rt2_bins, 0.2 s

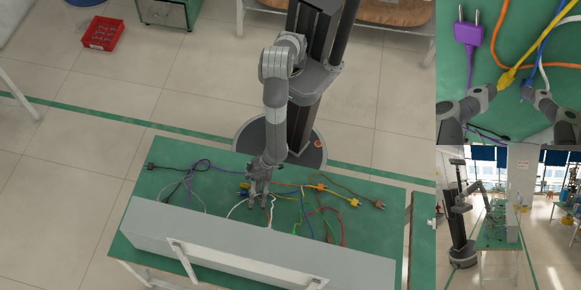R 496 136 838, 29 -24 -93, 66 75 1, 33, tips 0 -29 176, 30 123 159, 0 28 178, -30 125 157. Base. Camera 1091 554 2471, -35 -35 -87, -64 77 -5

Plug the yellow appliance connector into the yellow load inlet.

0 128 128 129 128 128 128 201 128 128 128 128 128 128 128 128 128 128 128 128 128 128 128
